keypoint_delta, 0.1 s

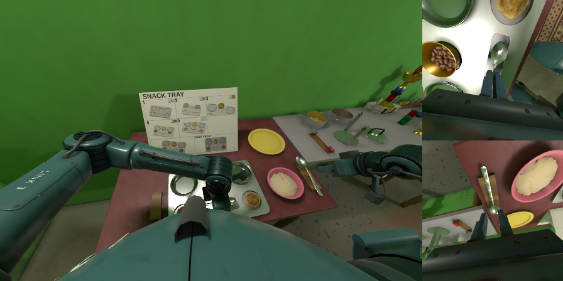R 418 439 280, -6 88 47, -99 0 -14, 24. L 21 504 182, 1 100 1, 19 1 -98, 5. Base. Camera 550, 0 72 69, 100 0 0

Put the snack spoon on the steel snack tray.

L499506499499500504501500496
